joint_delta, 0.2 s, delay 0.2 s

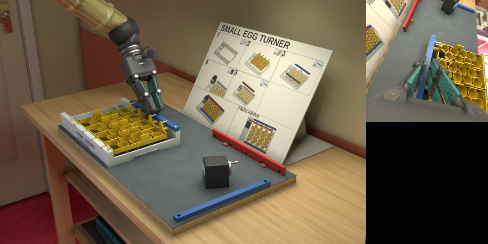R joints 131 -8 -16 85 -23 -59 -63, 807 -411 89, -20 -59 -78, -94 33 0, 13. Torso joints 570. Camera -108 -1208 573, 73 56 -40, 60 -80 -2

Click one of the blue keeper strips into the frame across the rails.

R502501501501501499498494 T499
